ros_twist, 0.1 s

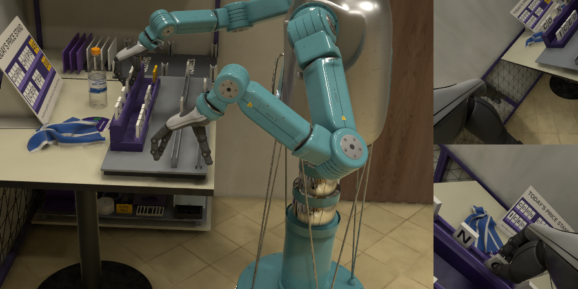R 639 -75 919, 5 -2 -100, 98 17 4, 4, tips 15 36 125, 24 55 126, 6 56 125. L 304 464 974, 0 0 -100, -100 0 0, 96, tips 15 12 123, 21 -106 124, 4 -106 125. Base. Camera 1 1589 1599, 18 -87 -45, -97 -22 4

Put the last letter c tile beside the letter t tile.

right_twist: {linear: {x: 0.000, y: 0.000, z: 0.000}, angular: {x: 0.00, y: 0.00, z: 0.00}}
right_gripper: {position: 0.006}
right_thumb: {thumb_x: -0.005, thumb_y: -0.010, thumb_z: 0.000}
right_index: {index_x: 0.000, index_y: 0.018, index_z: 0.001}
right_middle: {middle_x: 0.001, middle_y: 0.015, middle_z: 0.001}
left_twist: {linear: {x: 0.000, y: 0.000, z: 0.000}, angular: {x: 0.00, y: 0.00, z: 0.00}}
left_gripper: {position: 0.096}
left_thumb: {thumb_x: 0.000, thumb_y: 0.000, thumb_z: 0.000}
left_index: {index_x: 0.000, index_y: 0.000, index_z: 0.000}
left_middle: {middle_x: 0.000, middle_y: 0.000, middle_z: 0.000}
cmd_vel: {linear: {x: 0.000, y: 0.000}, angular: {z: 0.00}}
